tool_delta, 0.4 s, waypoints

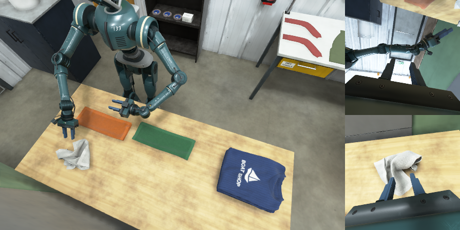R -688 1011 387, -14 73 -67, -98 -2 18, 40. L -390 880 543, -96 -1 27, -27 -2 -96, 39. Base. Camera 1936, -2 88 47, 100 3 0

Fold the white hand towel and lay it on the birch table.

R457498558500502504500 L566499506501492498500 B500500500
